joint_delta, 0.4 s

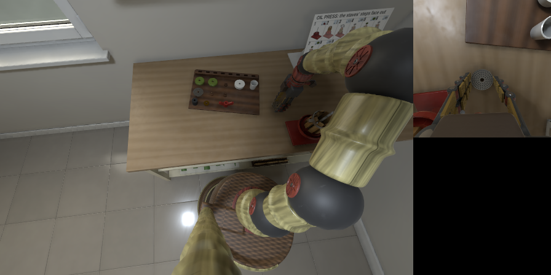R joints 7 13 31 92 0 44 -112, 583 -67 47, 0 0 -100, 97 25 0, 57. Torso joints 174. Base. Camera 32 204 779, 35 8 -93, 23 -97 0

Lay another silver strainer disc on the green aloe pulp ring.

R503490495504500511497490 B500500500
